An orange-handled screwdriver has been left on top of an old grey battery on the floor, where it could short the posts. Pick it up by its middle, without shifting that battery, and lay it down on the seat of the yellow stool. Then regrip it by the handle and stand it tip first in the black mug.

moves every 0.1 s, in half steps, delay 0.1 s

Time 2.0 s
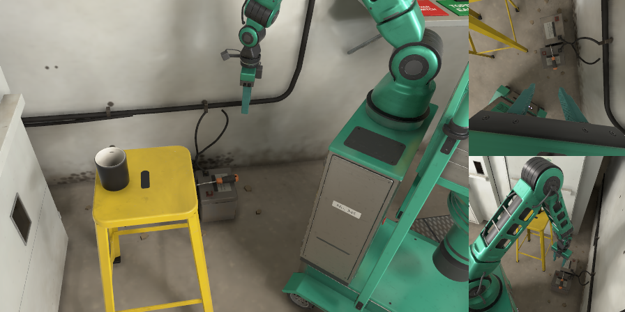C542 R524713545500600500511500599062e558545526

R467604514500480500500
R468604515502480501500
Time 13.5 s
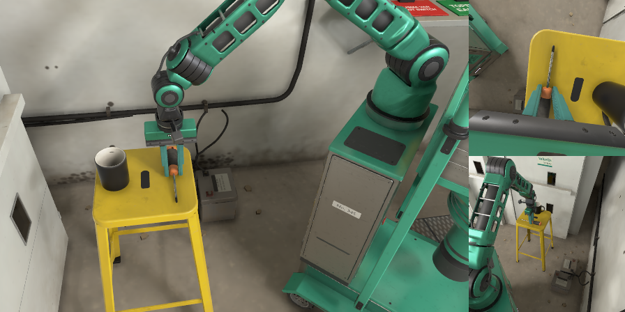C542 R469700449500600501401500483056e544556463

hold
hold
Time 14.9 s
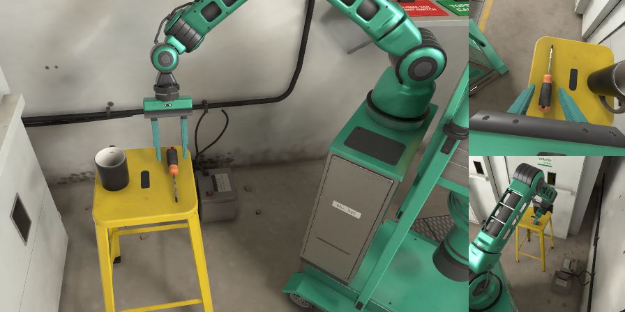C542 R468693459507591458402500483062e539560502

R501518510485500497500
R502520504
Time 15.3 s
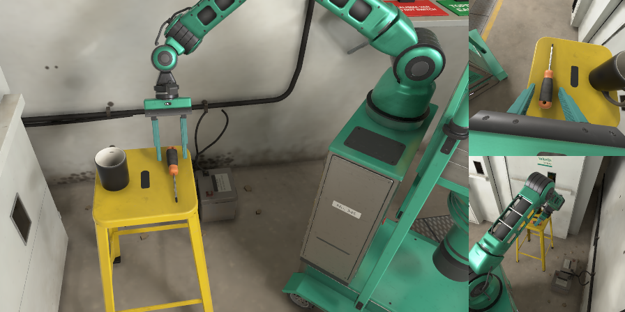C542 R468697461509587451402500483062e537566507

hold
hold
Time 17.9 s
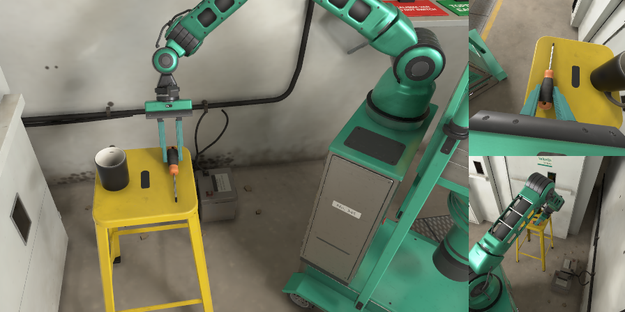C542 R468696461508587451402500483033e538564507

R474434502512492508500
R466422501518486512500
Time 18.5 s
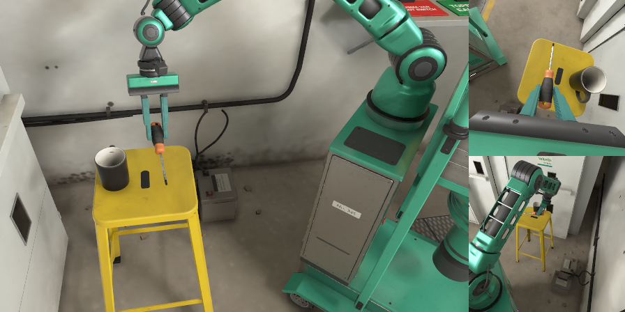C542 R456673461504595470406493467033e543553490

R452428492527480518500
R452432490527480518500
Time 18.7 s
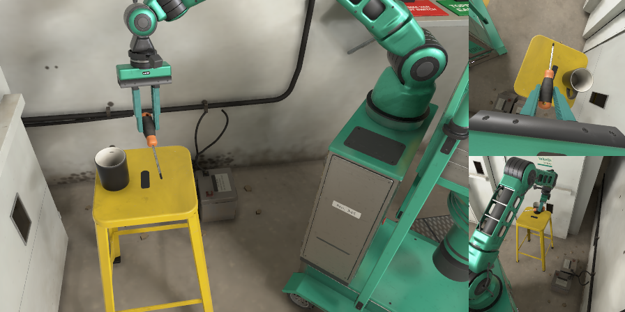C542 R450666460500598479409491459033e545551483

R453434488527480518500
R453438488527480518500
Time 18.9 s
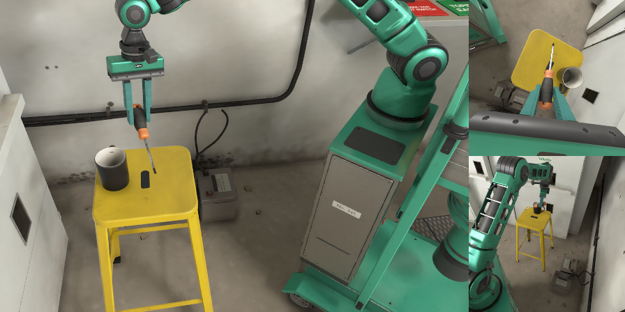C542 R445659459495599488413490451033e546550475

R457442486527480518500
R455446485527480518500
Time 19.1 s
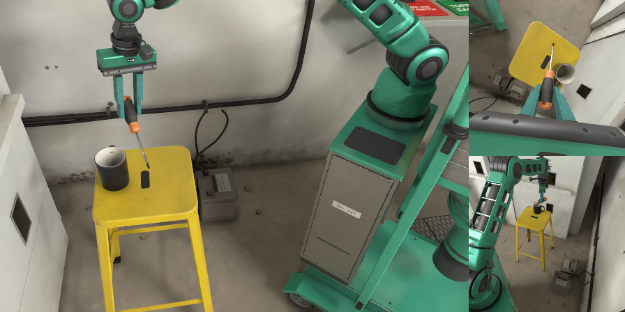C542 R439652458489599497418490444033e547551468

R456450483527480518500
R461458483525480517500
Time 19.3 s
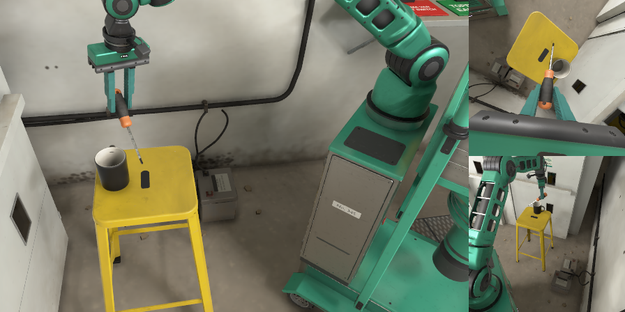C542 R434647456483598506423490437033e548552461

R461462479527480518500
R460468481527480518500
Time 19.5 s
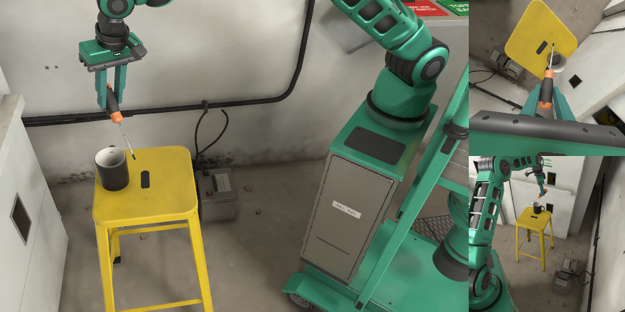C542 R430643454477596513429492430033e549554454

R463474480525480517500
R464482486522482514500
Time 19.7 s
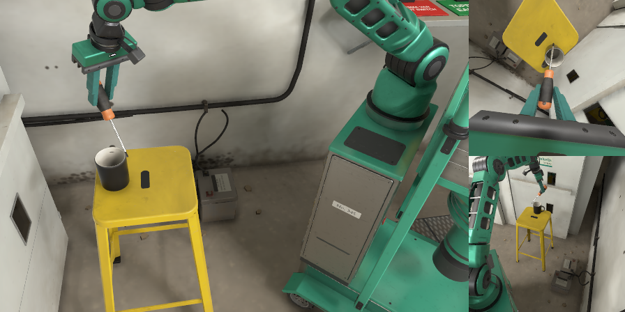C542 R425640452470593520434495425033e550556448

R464488488518486512500
R468500498513492509500
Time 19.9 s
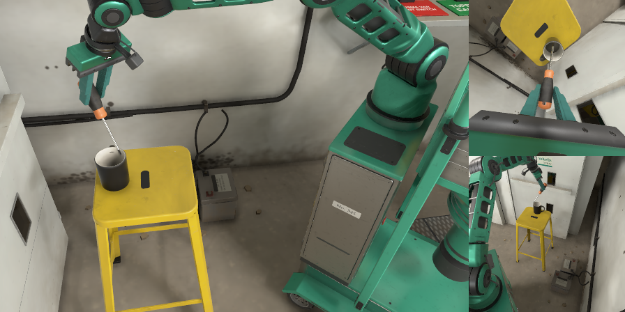C542 R421638450464590525439498420033e549559444

R473502504508494506500
R482502505
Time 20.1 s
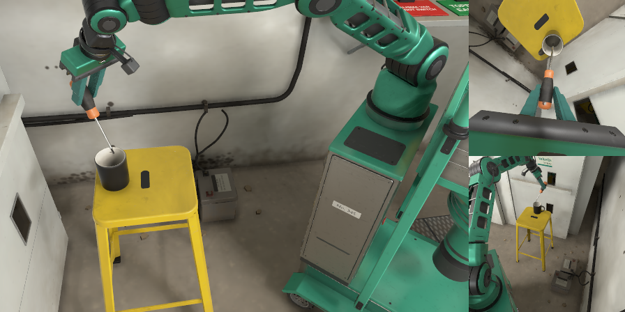C542 R417638450461588528441500419033e548562442

R492502504
hold
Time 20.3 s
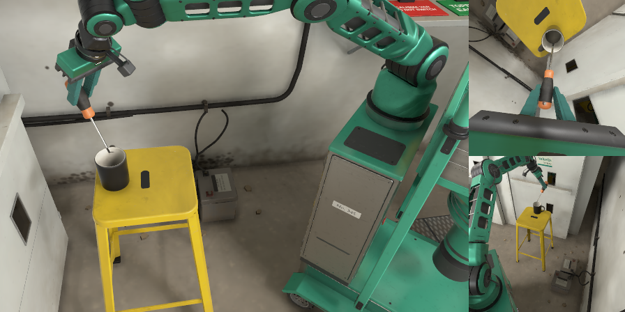C542 R415639451460587528442500418033e547564443

hold
R504498501
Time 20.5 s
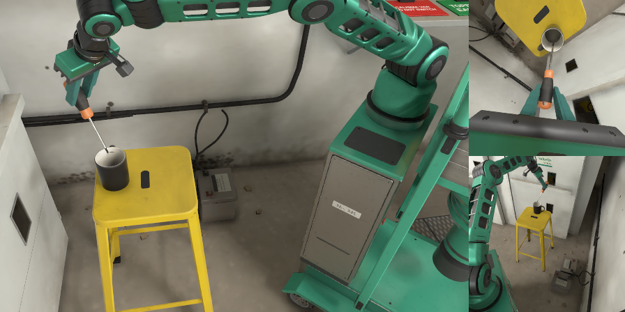C542 R415639451460587528442500418033e546564443

hold
hold
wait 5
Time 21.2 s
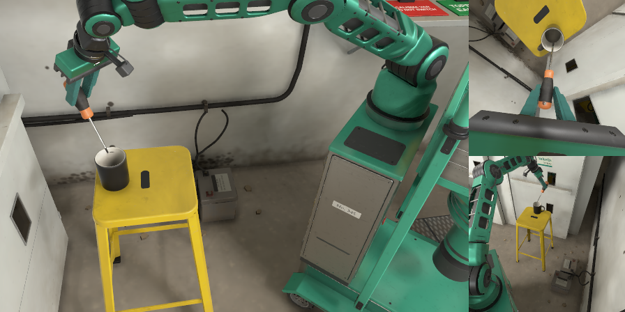C542 R415639451460587528442500418033e546564443

R509516497
R513536494501500503500
R517556492
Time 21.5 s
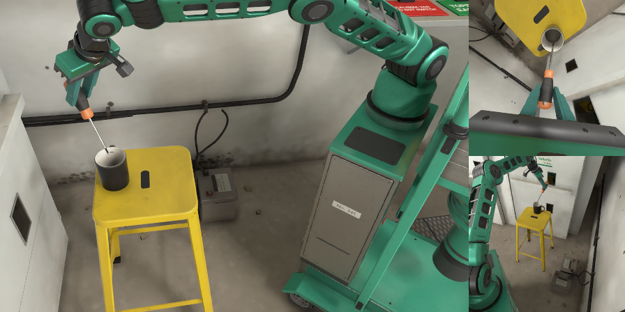C542 R415642451460587528442500418033e547564442

R521566490
R519568489
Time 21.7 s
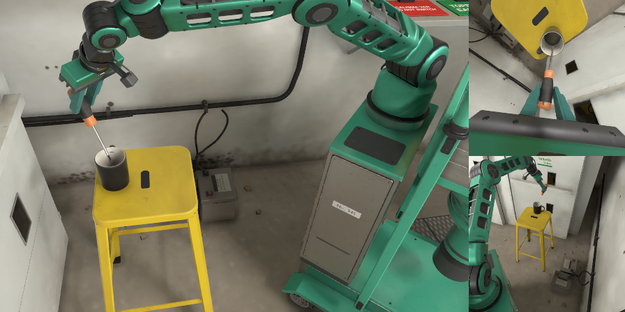C542 R417648450459587528442500418033e548565439

R519562489
R517552492
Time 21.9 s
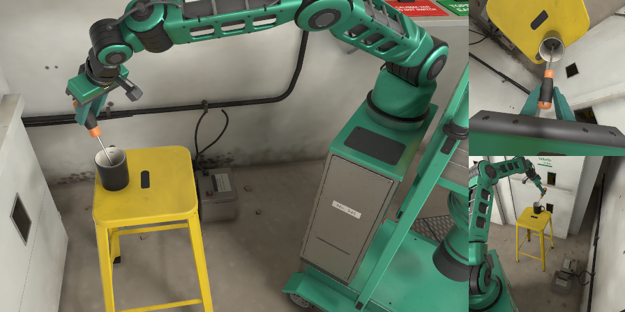C542 R419655448459587528442500418033e549567436

R514540493
R512526493
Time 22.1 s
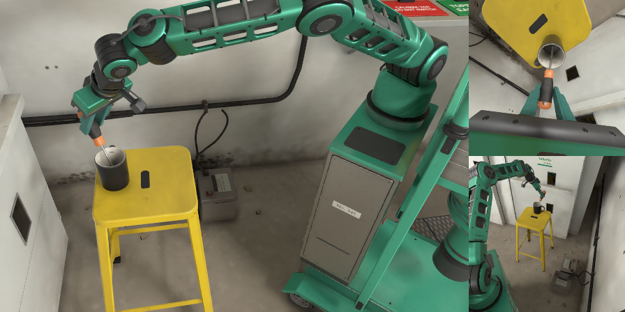C542 R420661448459587529442500418033e549568435

R507514497
hold
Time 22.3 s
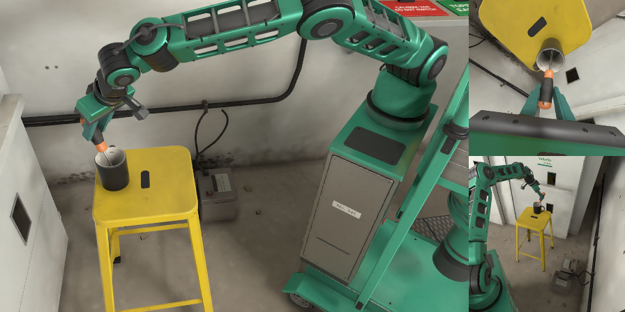C542 R421663447459587529442500418033e549568434

R504502501
hold
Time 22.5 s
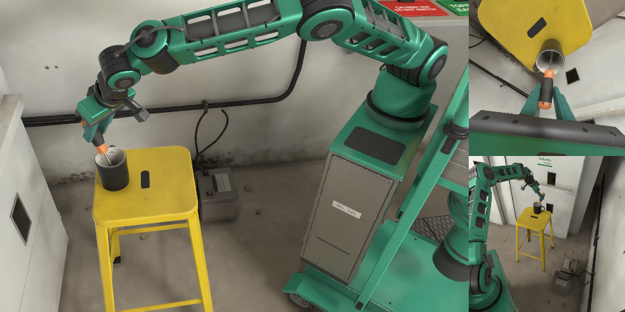C542 R421664447459587529442500418033e549568434

hold
R503496499
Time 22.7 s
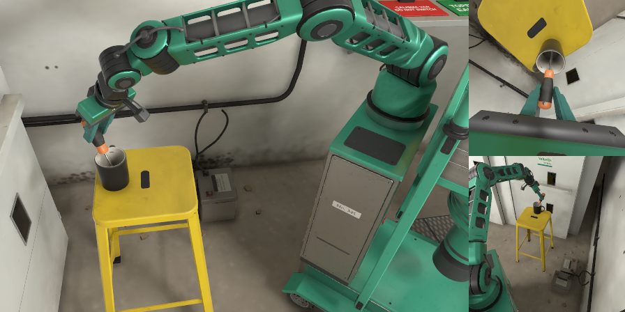C542 R421664447459587529442500418033e549568434

hold
R504498501500500500535
R504498501
hold
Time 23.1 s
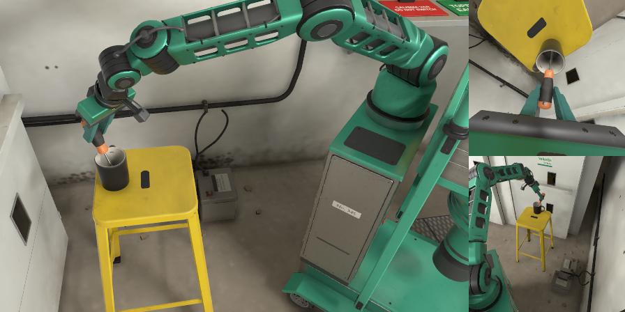C542 R421664447460587529442500418035e549568434

hold
hold
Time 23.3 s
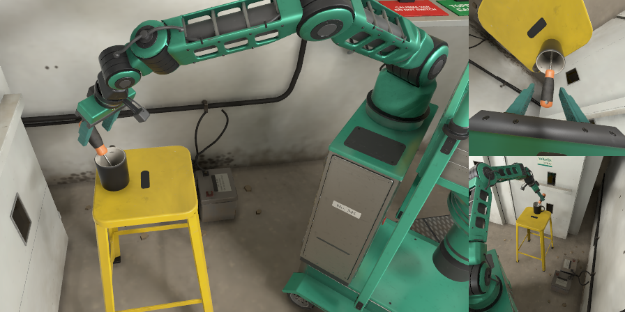C542 R421664447459587529442500418068e549568434

hold
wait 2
R509484497
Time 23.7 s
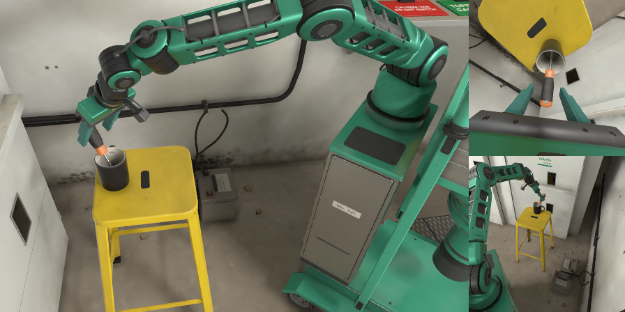C542 R421664447459587529442500418068e549568434

R516468491
R523448484
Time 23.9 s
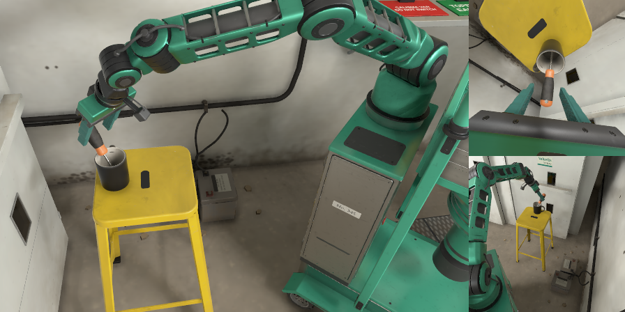C542 R422661446459587528442500418068e551566433

R527440482
R530426479
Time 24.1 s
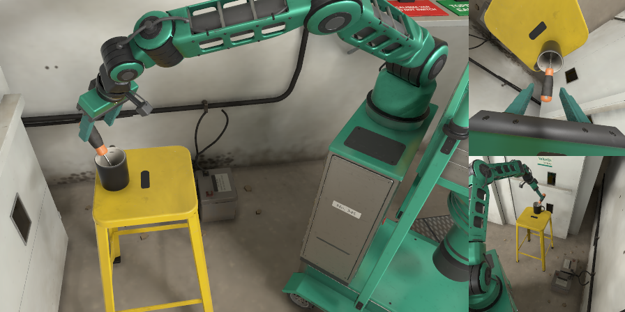C542 R425655444459587528442500418068e554562433

R530426484
R527430484
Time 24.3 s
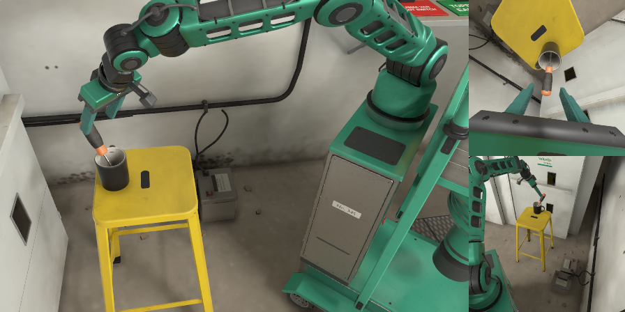C542 R427647442459587528442500418068e557558432

R522440488
R517452489
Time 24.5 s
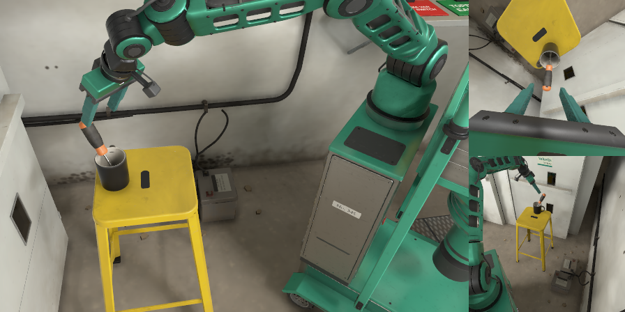C542 R429641441459587528442500418068e560555432

R513464492
R508478496
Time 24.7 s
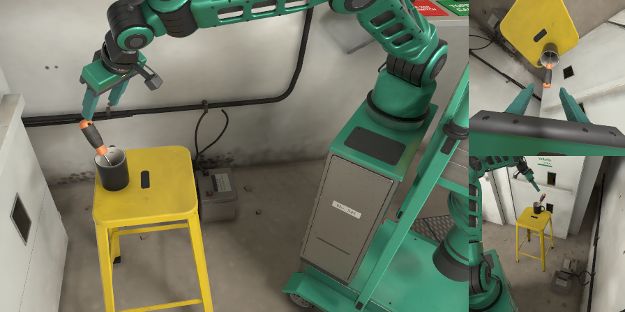C542 R431637440459587528442500418068e561553432

hold
hold
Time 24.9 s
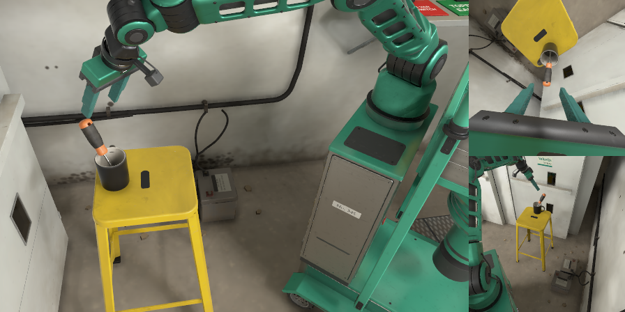C542 R431636440459587528442500418068e562553432

hold
hold
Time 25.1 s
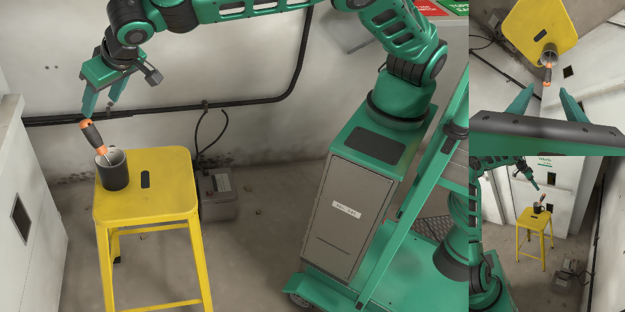C542 R431636440459587529442500418068e562553432

hold
hold
